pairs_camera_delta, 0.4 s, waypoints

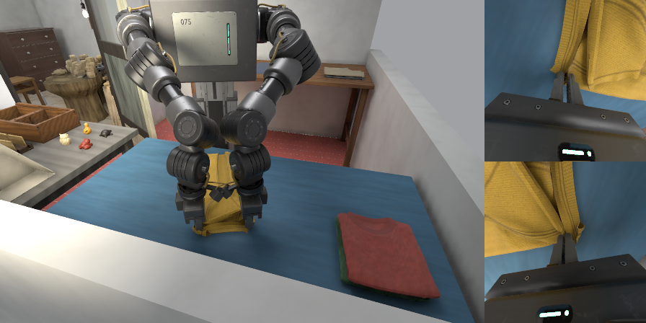R -119 172 679, 0 79 61, 14 61 -78, 2. L 17 165 686, 0 79 61, -13 -60 79, 8. Base. Camera 527, -1 -84 -54

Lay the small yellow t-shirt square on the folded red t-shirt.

R: position x=-1 y=-2 z=+0 rotation rx=-0.3 ry=-0.2 rz=+0.2 grip=-1 | L: position x=+0 y=-3 z=+0 rotation rx=+0.2 ry=+0.0 rz=+0.0 grip=+1 | base forward=+0 left=+0 turn_left=+0.0
